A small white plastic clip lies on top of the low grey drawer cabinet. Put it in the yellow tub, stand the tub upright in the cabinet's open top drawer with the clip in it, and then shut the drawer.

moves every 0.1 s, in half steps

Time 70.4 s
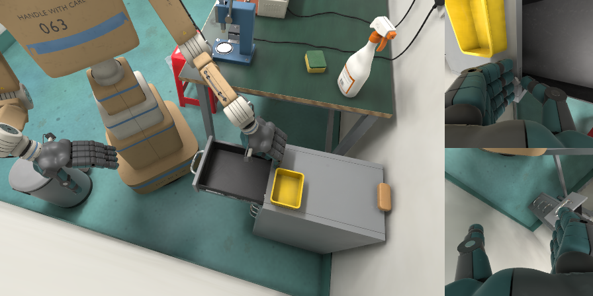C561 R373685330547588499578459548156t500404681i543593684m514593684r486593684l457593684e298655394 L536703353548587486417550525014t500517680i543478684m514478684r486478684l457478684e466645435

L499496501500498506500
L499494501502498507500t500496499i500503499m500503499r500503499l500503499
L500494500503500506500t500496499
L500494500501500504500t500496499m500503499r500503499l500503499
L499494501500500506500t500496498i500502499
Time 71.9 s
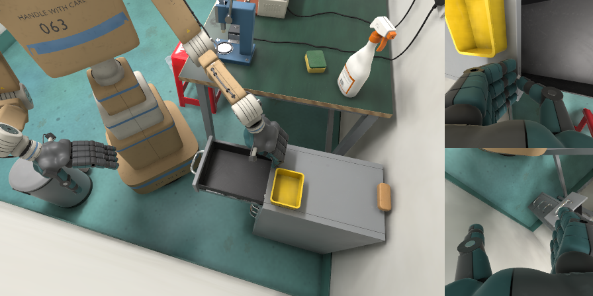C561 R373685330547588499578459548156t500404681i543593684m514593684r486593684l457593684e298655394 L536702353538592489412540526000t500508677i543484682m514484682r486484682l457484682e471641432

L500492500502500507500
L500492500
hold
Lt500498499i500501500m500501500r500501500l500501500
hold
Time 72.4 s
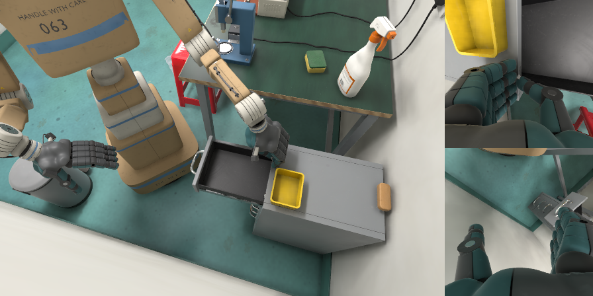C561 R374685330547588499578459548156t500404681i543593684m514593684r486593684l457593684e298655394 L537701353535593490411536527000t500508677i543484682m514484682r486484682l457484682e473640431

hold
L500476500500502500500
L504456499501508499500t500498500
L517444494504520493500i500501500r500501500
L525444491507532490500l500501500
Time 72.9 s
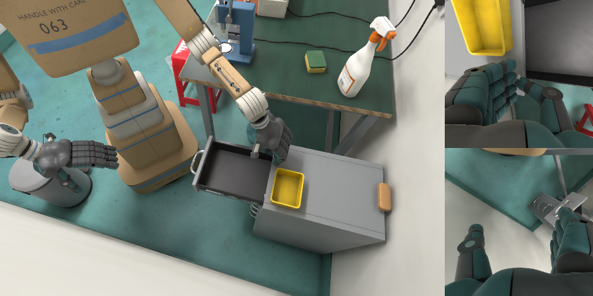C561 R373685330547588499578459548156t500404681i543593684m514593684r486593684l457593684e298655394 L539694352536592488414538534000t500507677i543484682m514484682r486484682l457484682e475639432

L527448484508540491500m500502500
L524456478510540490500i500502500r500502500l500502500
L515470464508540489500t500497499
L508484455508540489500
L503490450508540489500i500502499r500502499l500502499
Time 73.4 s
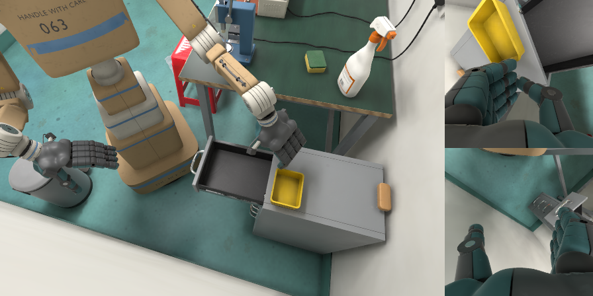C561 R374685330547588499578460548156t500404681i543593684m514593684r486593684l457593684e298655394 L544685345539590482434541564000t500507678i543485683m514485683r486485683l457485683e478634428

L500492450507540487500m500502499
L500492450505540489500
L502490449507540490500
L502490449508540489500t500497499
L500492450508540489500
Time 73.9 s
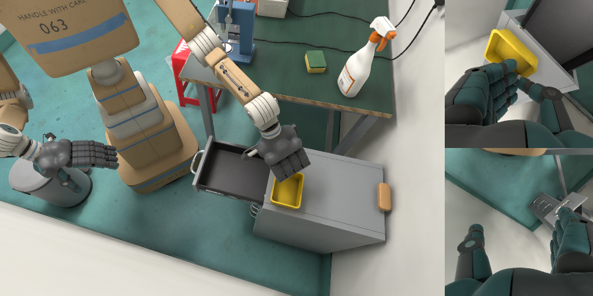C561 R374685330547588499578460548156t500404681i543593684m514593684r486593684l457593684e298655394 L545684329539588473472539588000t500507678i543486682m514486682r486486682l457486682e478629418

L502492452505538489500
L503494453505538489500
L502514463505530491500
L502532474503520494500
L501536490
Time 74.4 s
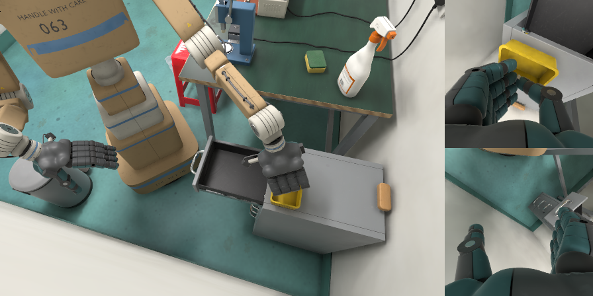C561 R373685330547588499578460548156t500404681i543593684m514593684r486593684l457593684e298655394 L547688317537587467503534594000t500507678i543486682m514485682r486486682l457486682e478622409

L500528500
L499514504
hold
hold
L496496504500500500500
hold
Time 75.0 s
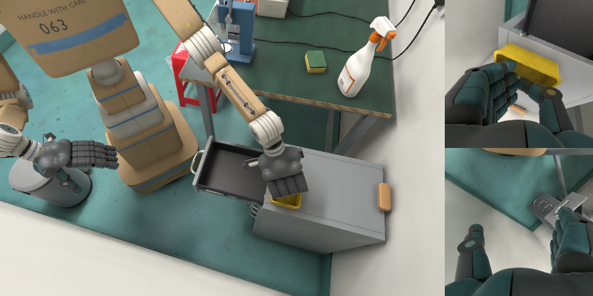C561 R373685330547588499578459548156t500404681i543593684m514593684r486593684l457593684e298655394 L547692317537587466504535594000t500507678i543486682m514485682r486486682l457486682e477621408

Li500501500m500501500r500501500l500501500
Lt500499500
Lt500501500i500499500m500499500r500499500l500499500
Lt500502500i500499500m500499500r500499500l500499500
Lt500502500i500498500m500498500r500498500l500498500
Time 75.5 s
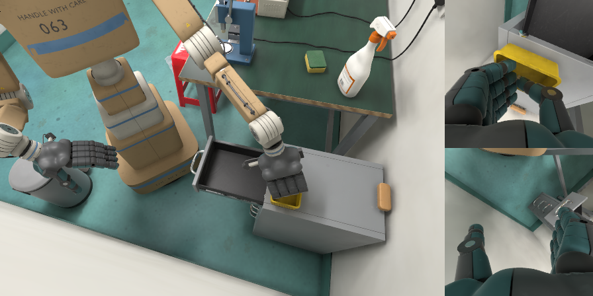C561 R373685330547588499578459548156t500404681i543593684m514593684r486593684l457593684e298655394 L547692317537587466504535594000t500508678i543484683m514484683r486484683l457484683e477621408

Lt500503500i500497500m500497500r500497500l500497500
Lt500509501i500494500m500493500r500494500l500494500
Lt500519501i500488500m500487500r500488500l500488500
Lt500519502i500489501r500489501l500489501
Li500493501m500493501r500493501l500493501
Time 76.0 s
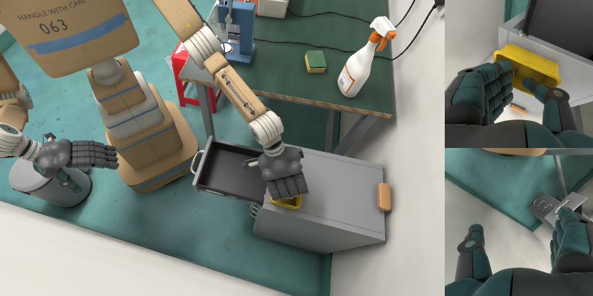C561 R373685330547588499578459548156t500404681i543593684m514593684r486593684l457593684e298655394 L547692317537587466504535594024t500523679i543473683m514473683r486473683l457473683e477621408

Lt500510501i500499500m500499500r500499500l500499500
hold
Li500501500m500501500r500501500l500501500
hold
L499492504
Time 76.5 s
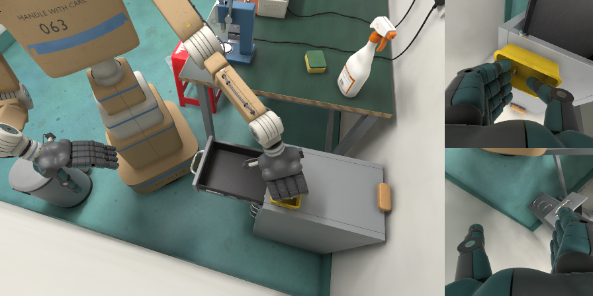C561 R373685330547588499578459548156t500404681i543593684m514593684r486593684l457593684e298655394 L547692317537587466504535594031t500530680i543473683m514473683r486473683l457473683e477621408

L499478504
L497464503503502500500
L493464502511512497500
L490472502520520494500
L486478503525524491500
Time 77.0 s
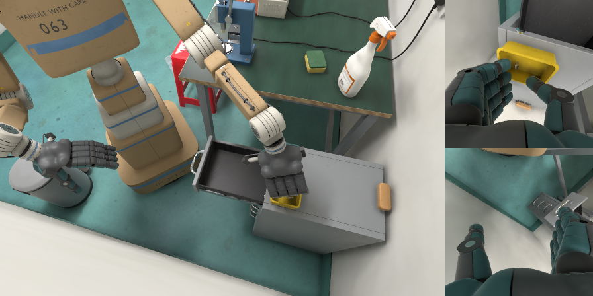C561 R373685330547588499578459548156t500404681i543593684m514593684r486593684l457593684e298655394 L546686317536589471515525596032t500530680i543473683m514473683r486473683l457473683e478620407

L486478503525524491500
L489482503521520493500
L492484503517516494500
L493490504511510497500
hold
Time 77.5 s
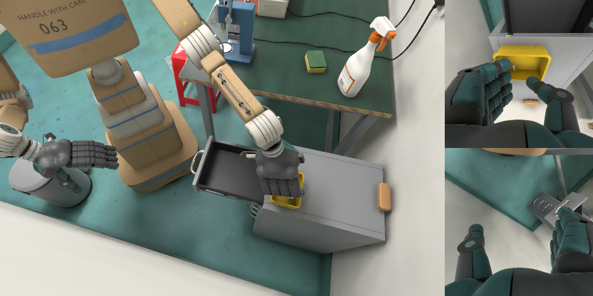C561 R373685330547588499578459548156t500404681i543593684m514593684r486593684l457593684e298655394 L544683317537591480531508595032t500530680i543473683m514473683r486473683l457473683e477616402

hold
L497496503
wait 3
L496496504
hold
hold
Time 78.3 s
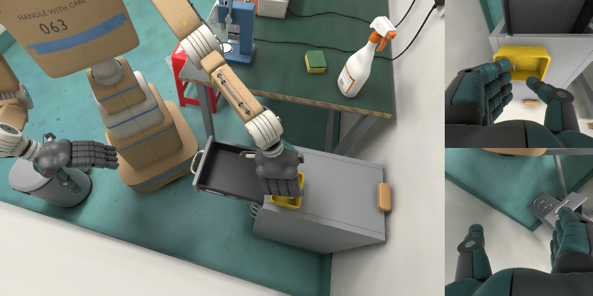C561 R373685330547588499578459548156t500404681i543593684m514593684r486593684l457593684e298655394 L544683317537591480530508595032t500530680i543473683m514473683r486473683l457473683e477616402

hold
Lt500503500i500497500m500497500r500497500l500497500
L500496503499500499500t500509500i500491500m500491500r500491500l500491500
L501496504499498499500t500514500i500486500m500486500r500486500l500486500
L502496507t500518500i500483500m500483500r500483500l500483500
Lt500520500i500482500m500482500r500482500l500482500
Lt500521500i500481500m500481500r500481500l500481500
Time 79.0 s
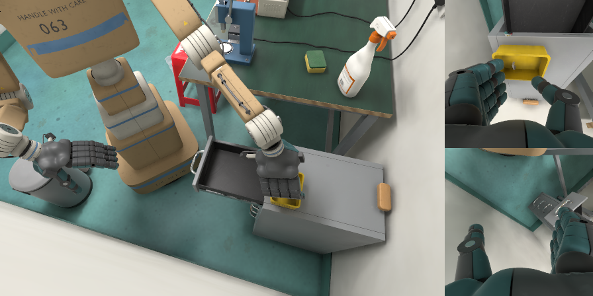C561 R373685330547588499578459548156t500404681i543593684m514593684r486593684l457593684e298655394 L544683318538590480530509595064t500545680i543456684m514456684r486456684l457456684e477617402

L499496504t500522500i500481500m500481500r500481500l500481500
Lt500522500i500480500m500480500r500480500l500480500
Lt500522500i500481500m500481500r500481500l500481500
Lt500522500i500483500m500483500r500483500l500483500
Lt500519500i500486500m500486500r500486500l500486500
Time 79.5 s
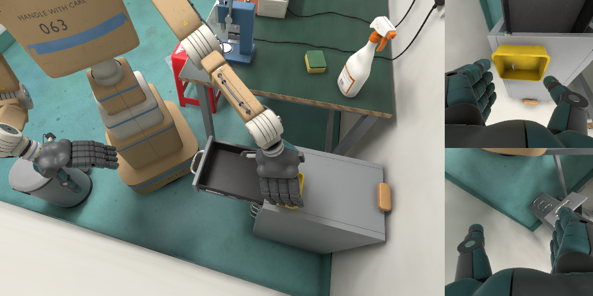C561 R373685330547588499578459548156t500404681i543593684m514593684r486593684l457593684e298655394 L544683318538590480530509595119t500573681i543428684m514428684r486428684l457428684e477617402

Lt500514499i500488499m500488499r500488499l500488499
hold
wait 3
Lt500501500
hold
hold
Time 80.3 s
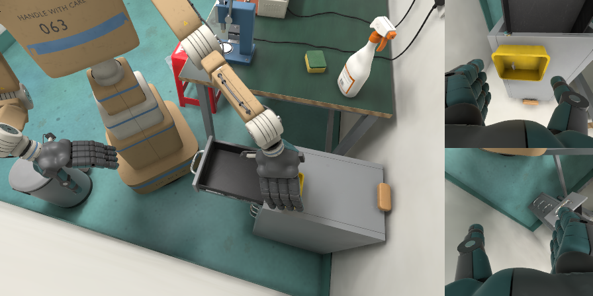C561 R373685330547588499578459548156t500404681i543593684m514593684r486593684l457593684e298655394 L544683318538590480530509595145t500587680i543416683m514416683r486416683l457416683e477617402

L497512503
L497528503
L497538503500498500500
L497538503
L494530503
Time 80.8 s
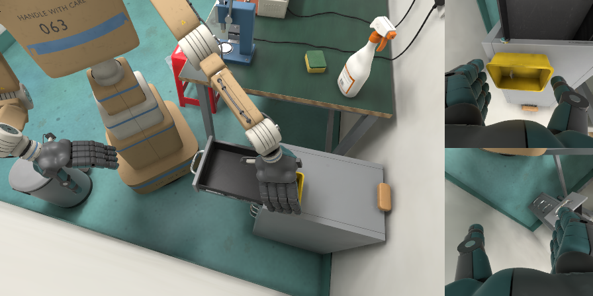C561 R373685329547588499578459548156t500404681i543593684m514593684r486593684l457593684e298655394 L545693317538590481528509595145t500587680i543416683m514416683r486416683l457416683e476614399

L496518504
L497506506
hold
hold
hold
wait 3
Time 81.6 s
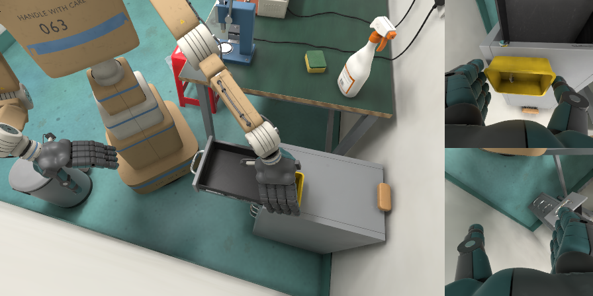C561 R373685330547588499578459548156t500404681i543593684m514593684r486593684l457593684e298655394 L545695317538590480529509595145t500587680i543416683m514416683r486416683l457416683e475613398

L495492509
hold
hold
hold
L499504504t500494500i500507500m500507500r500507500l500507500
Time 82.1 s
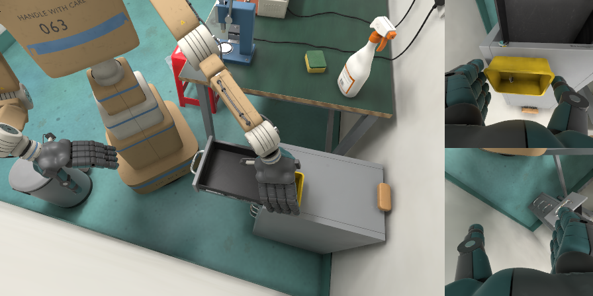C561 R373685330547588499578459548156t500404681i543593684m514593684r486593684l457593684e298655394 L545695318538590480529509595145t500587680i543416683m514416683r486416683l457416683e475614399

L500510503t500488500i500512500m500512500r500512500l500512500
Lt500488500i500513500m500513500r500513500l500513500
L494494506t500488500i500511500m500511500r500511500l500511500
Lt500496500i500506500m500506500r500506500l500506500
Li500501500m500501500r500501500l500501500
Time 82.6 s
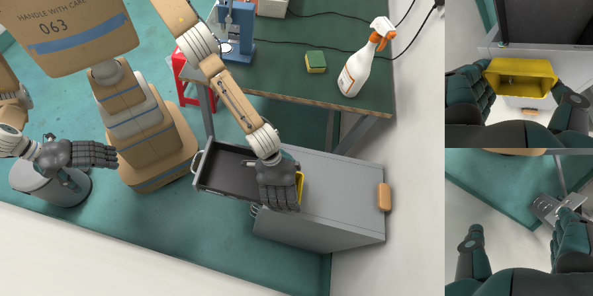C561 R373685330547588499578459548156t500404681i543593684m514593684r486593684l457593684e298655394 L545697317538590480529509595121t500577680i543430683m514430683r486430683l457430683e475610396

Lt500493502i500502501m500502501r500502501l500502501
Lt500486502i500504501m500504501r500504501l500505501
Lt500484502i500506501m500506501r500506501l500506501
Li500507501m500507501r500507501l500507501
Li500508501l500508501
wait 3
L495494509
L493494510
hold
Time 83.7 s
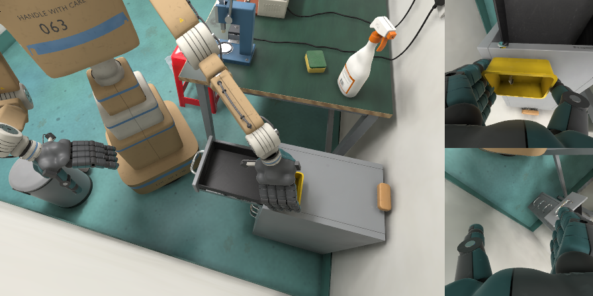C561 R373685330547588499578459548156t500404681i543593684m514593684r486593684l457593684e298655394 L545697318538590480529509595120t500575681i543430684m514430684r486430684l457430684e475611397

hold
hold
L492472509
L483454512
L468458525
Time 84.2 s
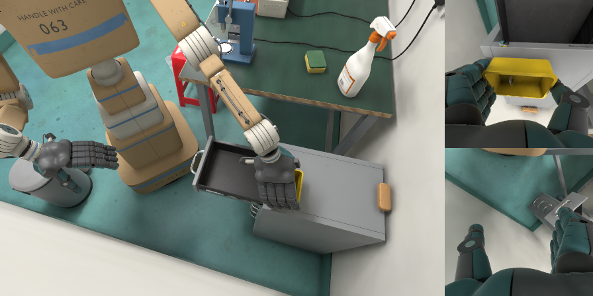C561 R373685329547588499578459548156t500404681i543593684m514593684r486593684l457593684e298655394 L543692318538590480529509595120t500575680i543430684m514430684r486430684l457430684e475618402

L453474535
L441486541
L432492545500498500500
L423496551
L420498554
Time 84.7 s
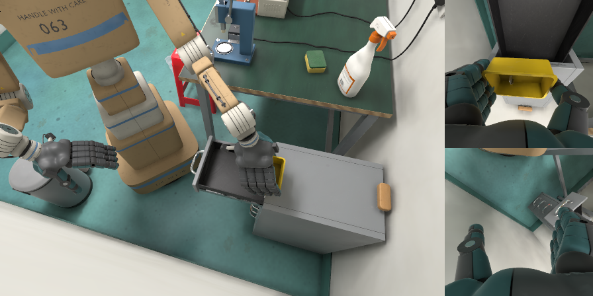C561 R373685330547588499578459548156t500404681i543593684m514593684r486593684l457593684e298655394 L529689328538590480529509595120t500575680i543430684m514430684r486430684l457430684e467637418

L422500552
L422502552
L432516545
L457548528
L480578515
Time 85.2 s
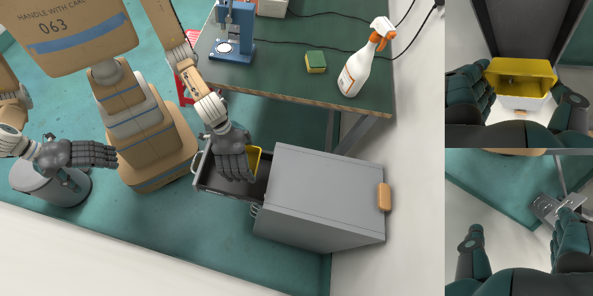C561 R373685330547588499578459548156t500404681i543593684m514593684r486593684l457593684e298655394 L509694342539590480529509595120t500575680i543430684m514430684r486430684l457430684e452649430

L492590506501498501500
L497584503
L499570501
L497554500
L497540500
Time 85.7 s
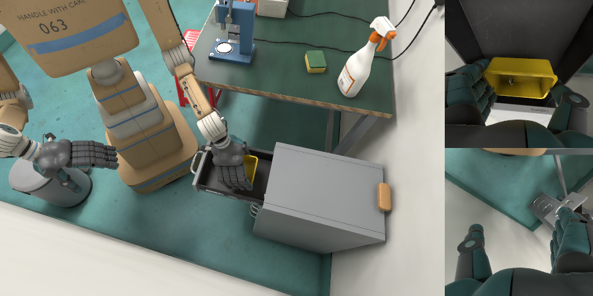C561 R373685329547588499578459548156t500404681i543593684m514593684r486593684l457593684e298655394 L508714343538590481527508596120t500575680i543430684m514430684r486430684l457430684e449650430

L499526501
L500510503
hold
hold
hold
L499498501
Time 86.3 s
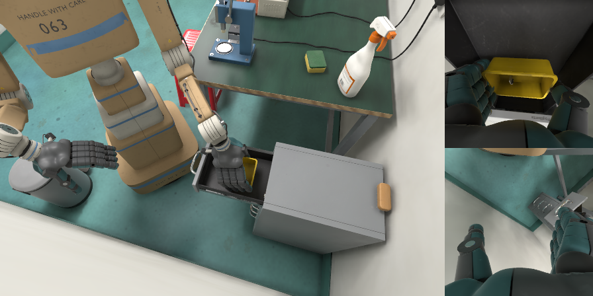C561 R373685330547588499578459548156t500404681i543593684m514593684r486593684l457593684e298655394 L508720343538590481528509596120t500575680i543430684m514430684r486430684l457430684e448650430

L501498499
L504500496
hold
hold
hold
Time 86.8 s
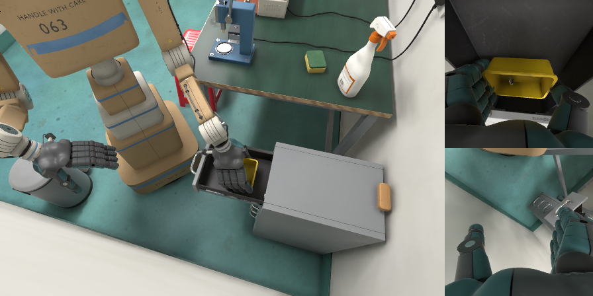C561 R373685329547588499578459548156t500404681i543593684m514593684r486593684l457593684e298655394 L509720342538590481528509596120t500575680i543430684m514430684r486430684l457430684e449649429

hold
hold
L500500500
L500502500
L500502500
L499504501
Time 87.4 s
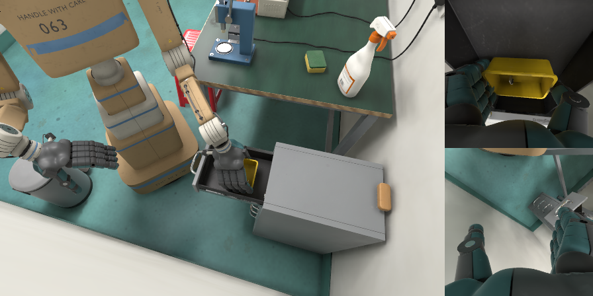C561 R373685329547588499578459548156t500404681i543593684m514593684r486593684l457593684e298655394 L509721342538590481528509596120t500575680i543430684m514430684r486430684l457430684e449649429

L499504501
L500504503
L500502503
L500502503
L499504501
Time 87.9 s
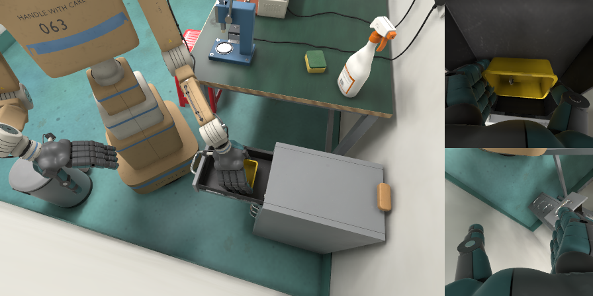C561 R373685330547588499578459548156t500404681i543593684m514593684r486593684l457593684e298655394 L509723342538590481528509596120t500575680i543430684m514430684r486430684l457430684e449649429

L499504501
L500496503
hold
hold
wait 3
Lt500489501i500505500m500504500r500504500l500505500
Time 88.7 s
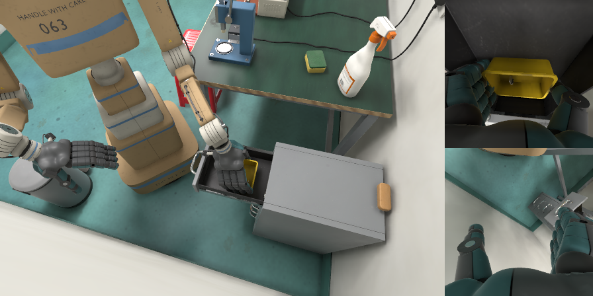C561 R373685330547588499578459548156t500404681i543593684m514593684r486593684l457593684e298655394 L509723342538590481528509596120t500576680i543430683m514430683r486430683l457430683e449649429

L499498501t500497500i500501500m500501500r500501500l500501500
Lt500501500i500499500m500499500r500499500l500499500
Lt500501500i500498500m500498500r500498500l500498500
L499496501t500502500i500498500m500498500r500498500l500498500
Lt500502500i500497500m500497500r500497500l500497500
Lt500506500i500493500m500493500r500492500l500493500
Lt500506500
Lt500504500r500495500
hold
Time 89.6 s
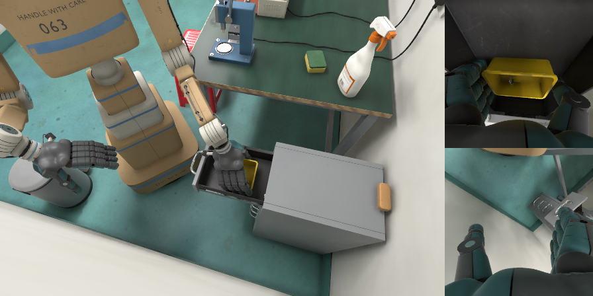C561 R373685330547588499578459548156t500404681i543593684m514593684r486593684l457593684e298655394 L509723342538590481528509596136t500583680i543421684m514421684r486421684l457421684e449649429

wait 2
L499492501
L500474503
L500452503
L501428501
L496412501
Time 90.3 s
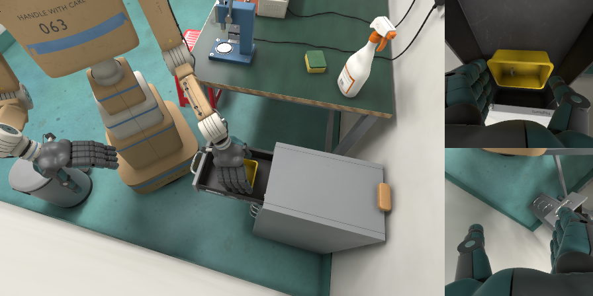C561 R373685330547588499578459548156t500404681i543593684m514593684r486593684l457593684e298655394 L509713342538590480528509596136t500583680i543421684m514421684r486421684l457421684e449650430

L483410506501500504500
L466426515502502510500
L441456524502504521500
L417484531503504528500
L409494531503504531500
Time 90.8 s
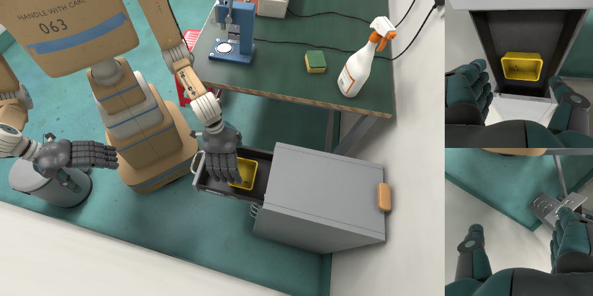C561 R373685330547588499578459548156t500404681i543593684m514593684r486593684l457593684e298655394 L496698346526595480529512595136t500583680i543421684m514421684r486421684l457421684e447652434

L407496533503504531500
L407496533505504532500
L406498534503504534500
L406498534502506532500
L407504536503506528500
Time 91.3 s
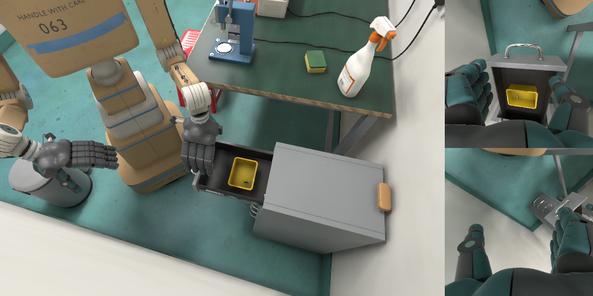C561 R373685329547588499578459548156t500404681i543593684m514593684r486593684l457593684e298655394 L471697355497598481529519594136t500583680i543421684m514421684r486421684l457421684e439655440

L409518534503504523500
L416534530502502516500
L434554522502500510500
L458564515
L480558509
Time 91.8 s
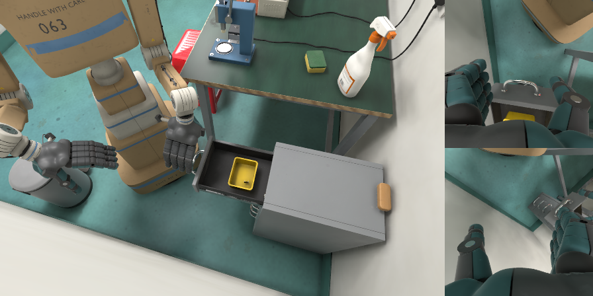C561 R373685330547588499578459548156t500404681i543593684m514593684r486593684l457593684e298655394 L452707362485597483528521594136t500583680i543421684m514421684r486421684l457421684e423657445

L496542504
L500520503
hold
hold
L521496501
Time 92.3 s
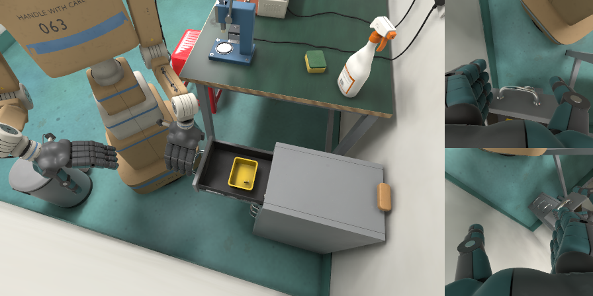C561 R373685329547588499578459548156t500404681i543593684m514593684r486593684l457593684e298655394 L450715362485597483528521594136t500583680i543421684m514421684r486421684l457421684e422657446

L544496501501500499500
L564494495504500496500
L575494486504500493500
L585494481503498491500
L587494481503496491500
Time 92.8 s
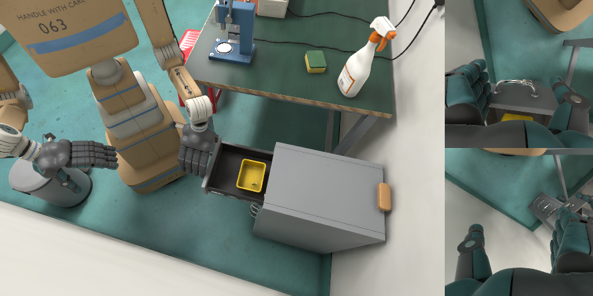C561 R373685329547588499578459548156t500404681i543593684m514593684r486593684l457593684e298655394 L467715359489598486530517594136t500583680i543421683m514421683r486421683l457421683e439655443

L587494481504496490500
L585494481504496490500
L583494483503496491500
L585496481501496490500
L585498481500496489500
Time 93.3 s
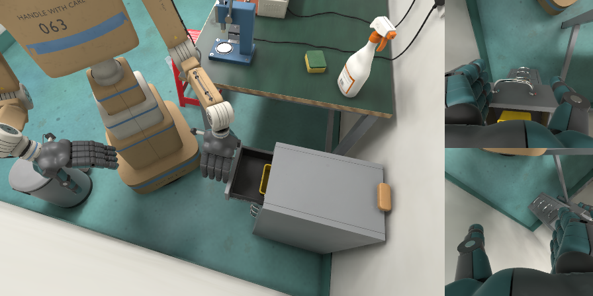C561 R373685329547588499578459548156t500404681i543593684m514593684r486593684l457593684e298655394 L487714354496599490530511595137t500583680i543421683m514421683r486421683l457421683e456649435

L585500481498496487500
L585500481498496487500
L582500481497496489500
L569500486497496489500
L556498490497496489500
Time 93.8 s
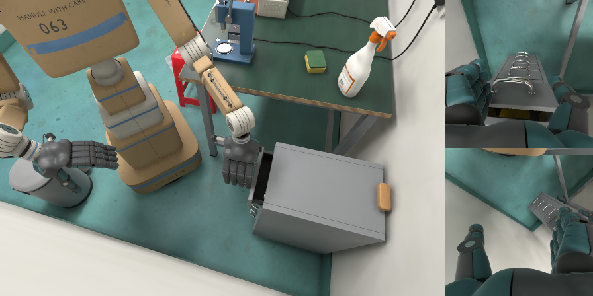C561 R373685329547588499578459548156t500404681i543593684m514593684r486593684l457593684e298655394 L511715348506599489529509595137t500583680i543421683m514421683r486421683l457421683e467642428

L544498492
L534496494498498493500
L520496497
hold
hold
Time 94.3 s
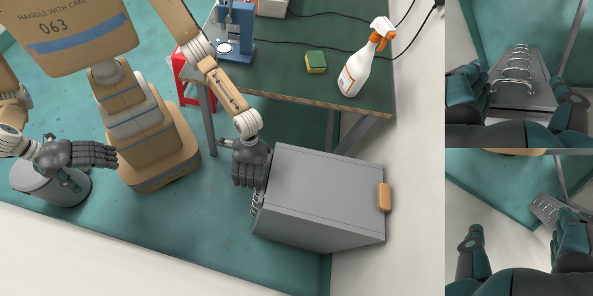C561 R373685330547588499578459548156t500404681i543593684m514593684r486593684l457593684e298655394 L518716346510599488529509595137t500583680i543421683m514421683r486421683l457421683e470639425

hold
L501496501
L506496500
L507496498l500501501
L508496500
L508496500
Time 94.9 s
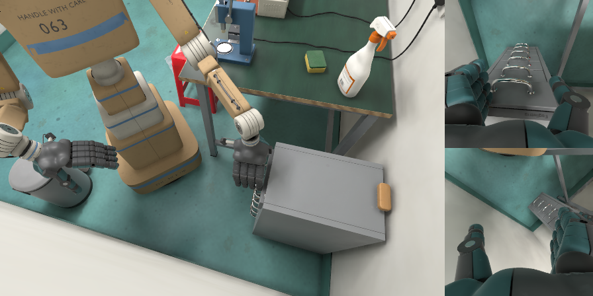C561 R373685330547588499578459548156t500404681i543593684m514593684r486593684l457593684e298655394 L520716346511599488529509595136t500583680i543421683m514421683r486421683l457421683e470638424

L507496498
L507496498
L506496500
L504496499l500499500
L504496499l500499500
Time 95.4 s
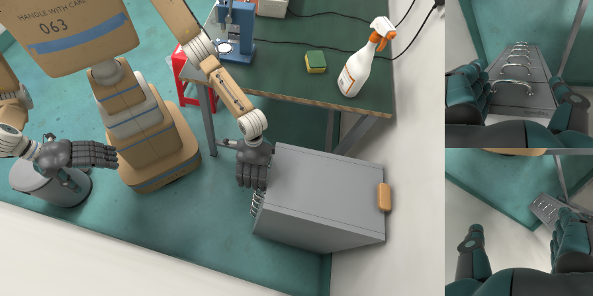C561 R373685330547588499578459548156t500404681i543593684m514593684r486593684l457593684e298655394 L522716345511599488529509595136t500583680i543421684m514421684r486421684l457421684e472636423

L507496498l500499500
L507496498l500499500
L506496500l500499500
Ll500499500
hold
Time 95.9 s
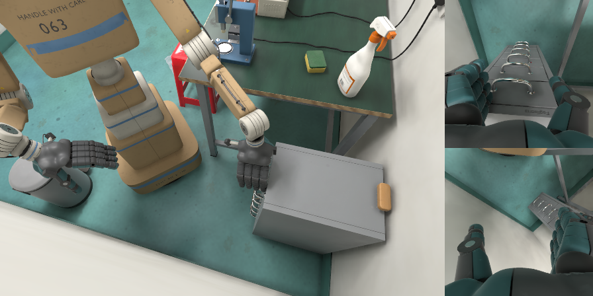C561 R373685330547588499578459548156t500404681i543593684m514593684r486593684l457593684e298655394 L523716345510599488530509595136t500583680i543421684m514421684r486421684l457421684e473635422

hold
L492484503
L477470506
L461454509
L448442508
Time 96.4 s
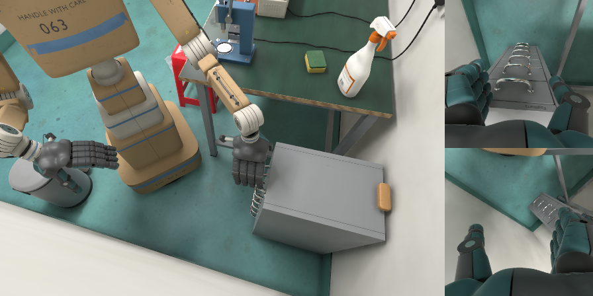C561 R374685329547588499578459548156t500404681i543593684m514593684r486593684l457593684e298655394 L519710346511599487529509595136t500583680i543421684m514421684r486421684l457421684e471639426

L443432504l500499500
L445428502l500499500
L446430501l500499500
L448436502l500499500
L459450502l500499500
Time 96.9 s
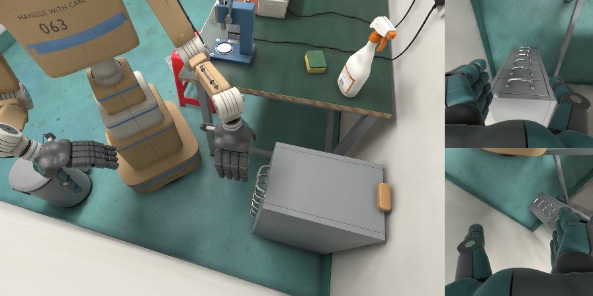C561 R373685330547588499578459548156t500404681i543593684m514593684r486593684l457593684e298655394 L503691346511598487529509595136t500583680i543421684m514421684r486421684l457421684e464644429

L472466501l500499500
L486482500l500499500
L496492501l500499500
Ll500499500
Ll500499500
